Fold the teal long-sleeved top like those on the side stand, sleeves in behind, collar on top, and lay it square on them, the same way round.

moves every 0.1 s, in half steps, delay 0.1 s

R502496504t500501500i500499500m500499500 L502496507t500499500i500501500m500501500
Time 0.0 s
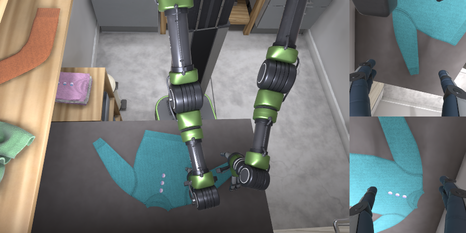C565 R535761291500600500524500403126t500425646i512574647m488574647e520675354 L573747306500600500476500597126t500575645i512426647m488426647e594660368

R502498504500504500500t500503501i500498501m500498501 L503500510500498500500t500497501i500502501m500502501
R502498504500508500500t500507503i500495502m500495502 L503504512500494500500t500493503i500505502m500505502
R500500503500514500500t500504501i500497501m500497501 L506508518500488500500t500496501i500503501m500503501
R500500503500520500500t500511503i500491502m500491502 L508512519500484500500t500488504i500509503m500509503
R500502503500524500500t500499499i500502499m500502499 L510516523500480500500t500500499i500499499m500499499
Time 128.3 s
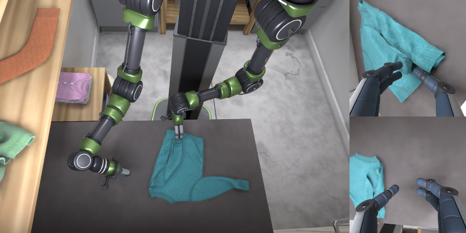C565 R457767303521598499402521505036t500473646i512526647m488526647e464716384 L522787360509582444486557581022t500520645i512481647m488481646e600725408

L500462516523482506500
L501468508519484505500
L502480504
hold
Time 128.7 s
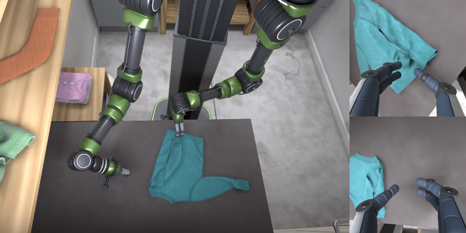C565 R457767303521598499402521505036t500473646i512526647m488526647e464716384 L522783362511588454478547585025t500522645i512479647m488480646e599725408

L502496501503498500500
hold
L502498501
hold
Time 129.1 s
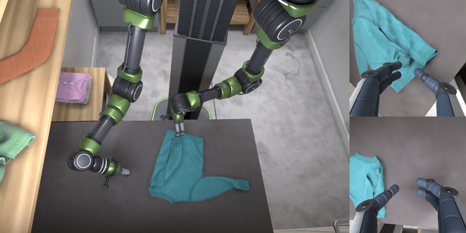C565 R457767303521598499402521505036t500473646i512526647m488526647e464716384 L522782362512589456477546586025t500522645i512479647m488480646e598725408

hold
L506498499502496501500
L512496497505490504500
L518492494508484503500
L523490493509480505500i500499500m500499500
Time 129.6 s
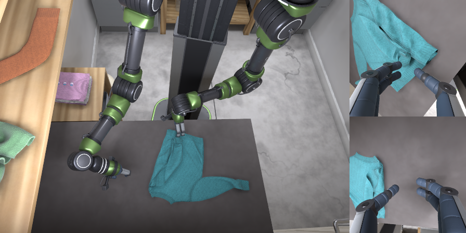C565 R457767303521598499402521505036t500473646i512526647m488526647e464716384 L523782362513590458473544586025t500522645i512479647m488480646e599725408

L527488491512474504500
L531488489515470507500
L537486486517464508500
L540486485517462508500t500501500
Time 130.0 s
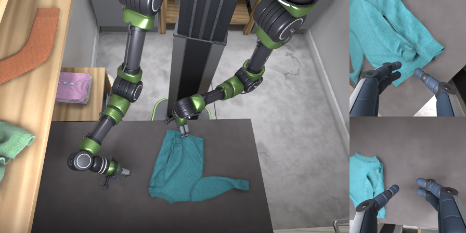C565 R457767303521598499402521505036t500473646i512526647m488526647e464716384 L527780360515593466461537584026t500522645i512479647m488479646e599725409

L542488485517460508500
L542490485515460510500
L542492485514460511500
L544494483513460510500
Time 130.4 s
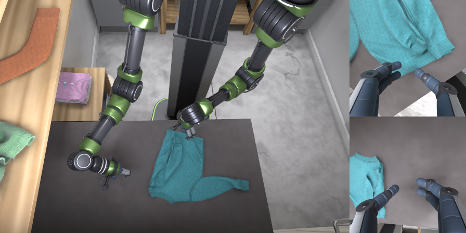C565 R457767303521598499402521505036t500473646i512526647m488526647e464716384 L533779358516596478442528577027t500523646i512479647m488479646e600724412

L544496483510460510500
L542496485510460510500
L542498485509460512500
L544500486509458512500
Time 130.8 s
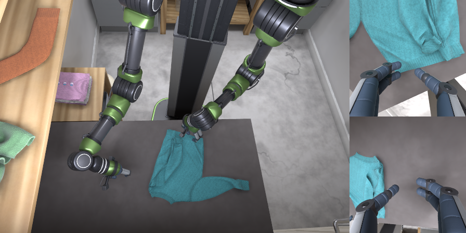C565 R457767303521598499402521505036t500473646i512526647m488526647e464716384 L540778356514598487426519564027t500523646i512479647m488479646e601724417

L542502485507458511500
L542504485507458511500
L542506485506458512500
L541506487506458512500
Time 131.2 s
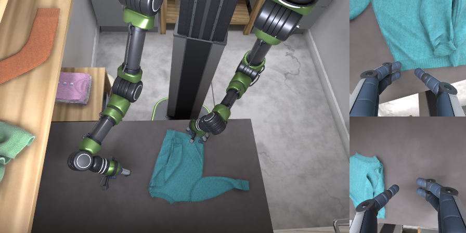C565 R457767303521598499402521505036t500473646i512526647m488526647e464716384 L546778353510599494412512546027t500523646i512479647m488479646e601723422

L538508487504458514500
L536508487504460511500
L531508489503464510500
L527508491501470508500
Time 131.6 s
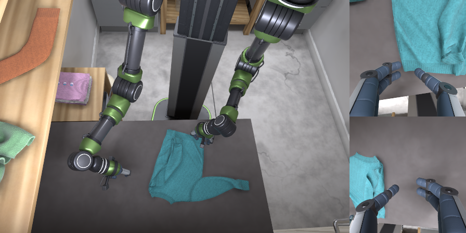C565 R457767303521598499402521505036t500473646i512526647m488526647e464716384 L552780351504600499403504526027t500523646i512479647m488479646e600722427

L523508493499476507500
L519506495501480506500
L512504497500486503500
hold
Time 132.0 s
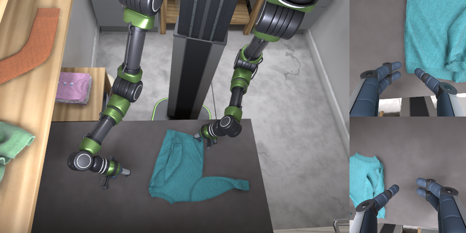C565 R457767303521598499402521505036t500473646i512526647m488526647e464716384 L555781350500600500401500513027t500523646i512479647m488479646e598721430

L504500501
hold
hold
hold
L501514506500498500500i500501500
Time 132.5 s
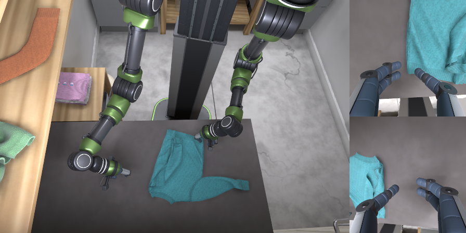C565 R457767303521598499402521505036t500473646i512526647m488526647e464716384 L556781350500600500401500510027t500523646i512479647m488479646e598721431

L504530508t500496499i500503499m500502499
L504542508500496500500t500497500i500503500m500503500
L502544507t500497499i500502499m500502499
L502542504t500494498i500505499m500505499
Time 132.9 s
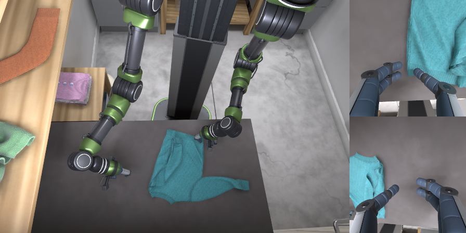C565 R457767303521598499402521505036t500473646i512526647m488526647e464716384 L556785350500600500400500509022t500520645i512481646m488480646e598721431

L500536503t500499500i500501500m500500501
L502530501t500496499i500503499m500502500
L500524500t500502502i500499501m500499501
L500518500
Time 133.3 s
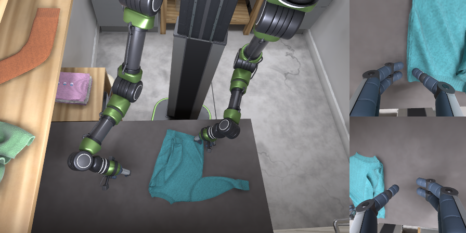C565 R457767303521598499402521505036t500473646i512526647m488526647e464716384 L556791351500600500400500508017t500517644i512483646m488482646e598721431

L500514503t500502501
L500508503t500501500
hold
Lt500502501
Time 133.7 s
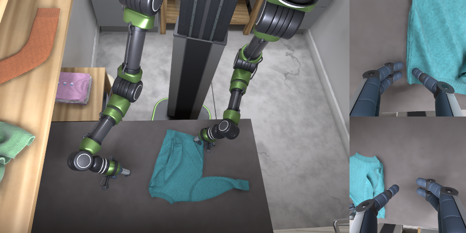C565 R457767303521598499402521505036t500473646i512526647m488526647e464716384 L556793351500600500400500508018t500517645i512482647m488482646e598721431

Lt500503501
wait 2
Lt500501501i500502500m500501500
Lt500497499i500504499m500504499
Lt500500501i500502499m500501499
Lt500496499i500504499m500504499
Lt500494498i500505498m500505498
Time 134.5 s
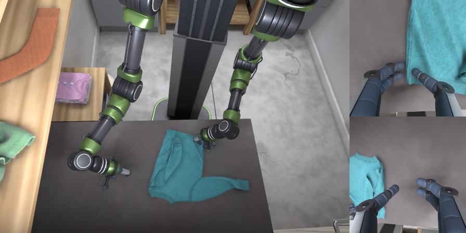C565 R457767303521598499402521505036t500473646i512526647m488526647e464716384 L556793351499600500400499508015t500517644i512485646m488484646e598721431

Lt500502501i500499501m500499501
Lt500498500i500501500m500501500
Lt500504502i500499502m500499502
Lt500500501i500501500m500501500
Lt500496499i500504499m500504499
Lt500502501i500501500m500501500
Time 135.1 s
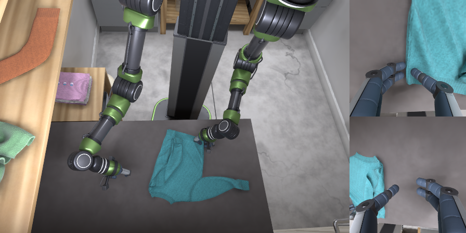C565 R457767303521598499402521505036t500473646i512526647m488526647e464716384 L556793351500600500400500508011t500515644i512487646m488486646e598721431

Lt500498499i500503499m500503499
Lt500494498i500505498m500505498
L503502502t500493498i500507498m500506498
hold
L502498501t500496499i500504499m500503499
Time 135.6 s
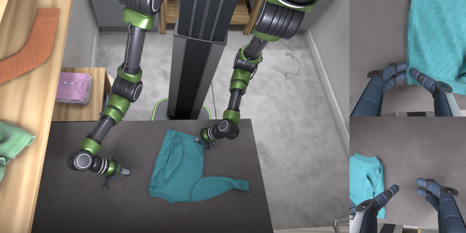C565 R457767303521598499402521505036t500473646i512526647m488526647e464716384 L556793351500600500400500508002t500511643i512492645m488491644e598721431

Lt500496499i500503499m500503500
Li500503499
hold
Lt500496499i500504499m500503499
Lm500503499
Lt500496499
Li500505498m500503499
Lt500495498
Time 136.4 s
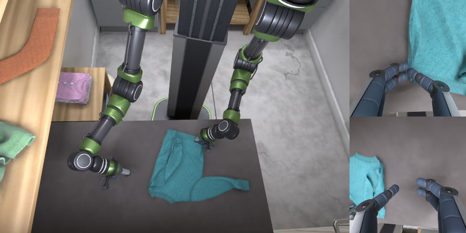C565 R457767303521598499402521505036t500473646i512526647m488526647e464716384 L556793351500600500400500508000t500507643i512494645m488494644e598721431

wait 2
L502494501m500504499
L502486501
L499478502499502494500
L493474505497504488500
L485468506497508478500i500506498
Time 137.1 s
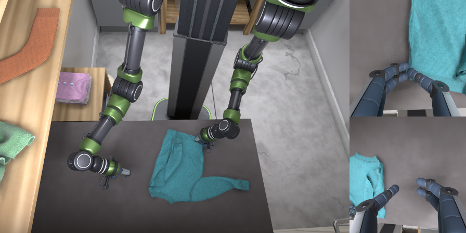C565 R457767303521598499402521505036t500473646i512526647m488526647e464716384 L556791351501600500400501509000t500507643i512494645m488495645e598721431

L479466507497510472500
L481474505497508478500
L488484503
hold
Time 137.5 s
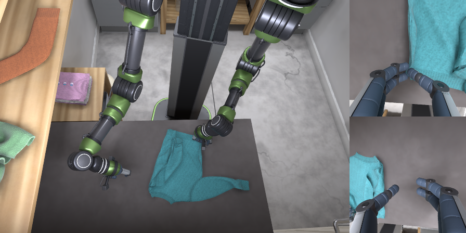C565 R457767303521598499402521505036t500473646i512526647m488526647e464716384 L554787351514599498402514513000t500508643i512494645m488495645e601722428

hold
hold
hold
L495496503499502494500
L489492504497502490500
